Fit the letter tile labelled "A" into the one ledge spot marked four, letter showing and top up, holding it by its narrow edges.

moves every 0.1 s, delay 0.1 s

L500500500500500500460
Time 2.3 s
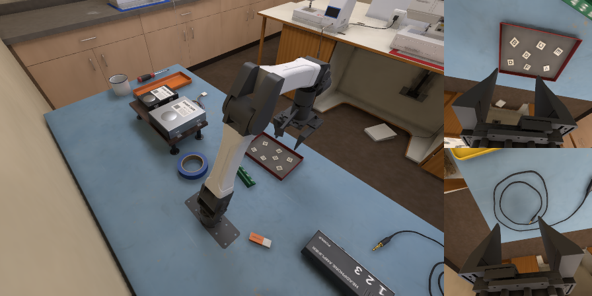C548 R654634262498600498433500575075 L556635373499600499433500575075

L499501502501499499460
L497502506504496498460
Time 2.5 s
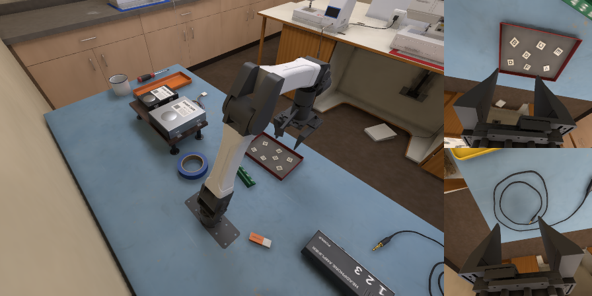C548 R654634262498600498433500575075 L555635373499600499433500574049

L494505511507493497480
L491508516510490495500
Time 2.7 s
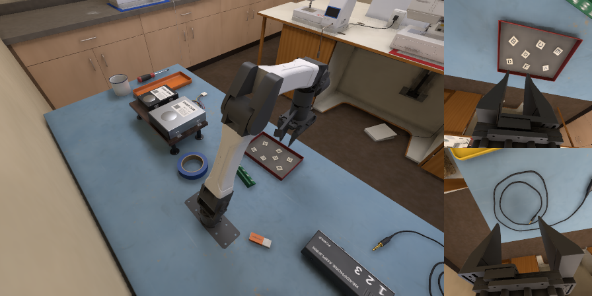C548 R654634262498600498433500575075 L555636375501600503430498571029

L488511522511489493500
L486514526512488493500
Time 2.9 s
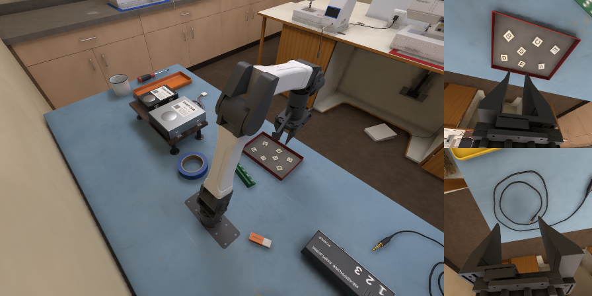C548 R654634262498600498433500575075 L553638377504600509426497567029

L485516528512488493500
L485518526512488493500
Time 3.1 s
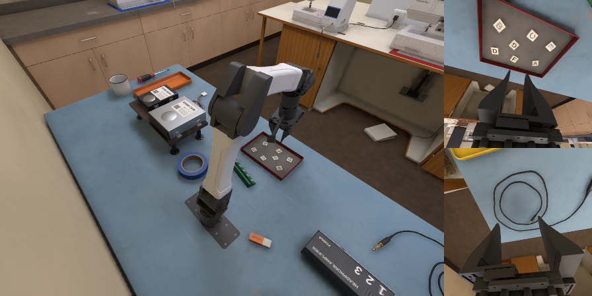C548 R654634262498600498433500575075 L550642384508598520419495559029

L485519524512488493500
L487520522513488493500
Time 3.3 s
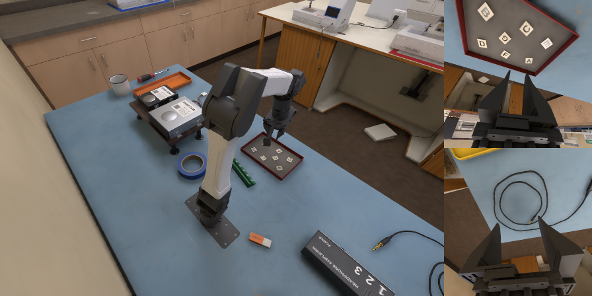C548 R654634262498600498433500575075 L547646389511595528415494552029

L491518517513488493500
L494517511512488493500
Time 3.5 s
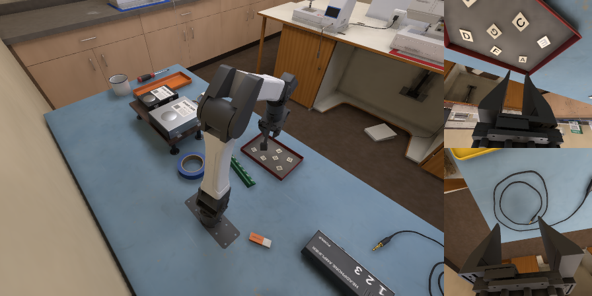C548 R654634262498600498433500575075 L545650393513592538411494544029

L497513505510490494500
L500509501508493495500
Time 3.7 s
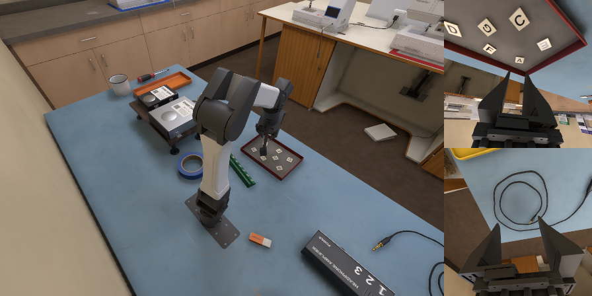C548 R654634262498600498433500575075 L545652394514589543408495539029

L500505500505496497500
hold
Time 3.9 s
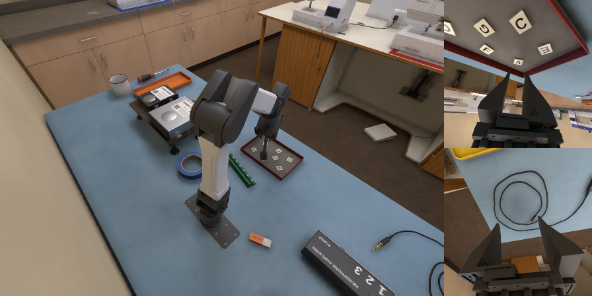C548 R654634262498600498433500575075 L545654394514586549406496535029

hold
hold
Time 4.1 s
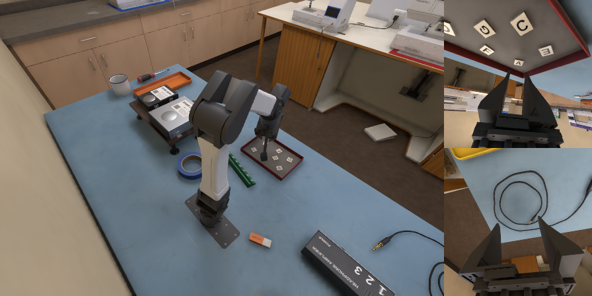C548 R654634262498600498433500575075 L545654394514586549406496534029

hold
L501507499
L501514499500500500500
L500517500499500501500
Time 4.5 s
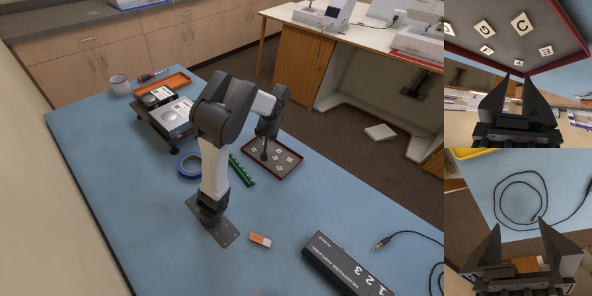C548 R654634262498600498433500575075 L545656394515586549406496535029

L500515500
L501511499
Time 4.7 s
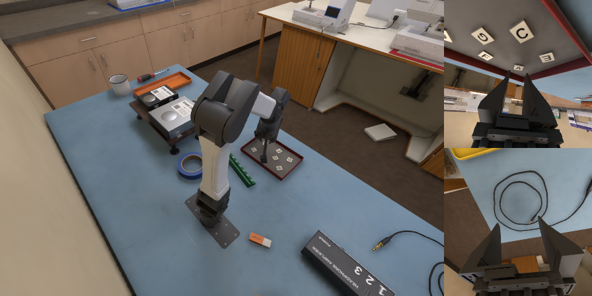C548 R654634262498600498433500575075 L545659394514586549406496534029

L500508499
hold
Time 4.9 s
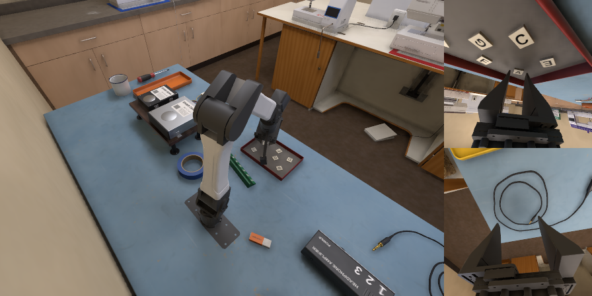C548 R654634262498600498433500575075 L545660394514586548406496535029

L500503500
hold
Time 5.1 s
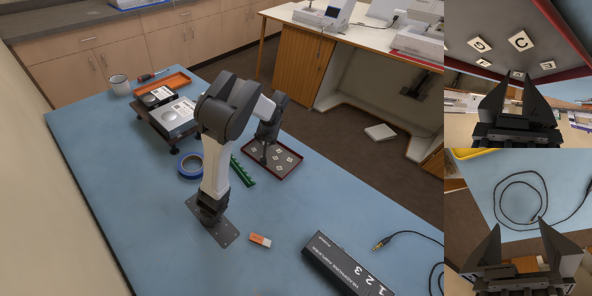C548 R654634262498600498433500575075 L545661394514586548406496535029

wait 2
L500502500500500501485
hold
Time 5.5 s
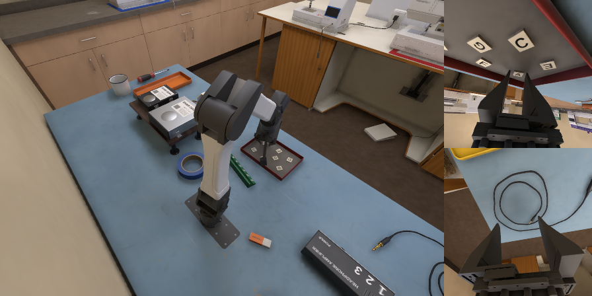C548 R654634262498600498433500575075 L545661394514586549406496535029

hold
L499502499500500500496
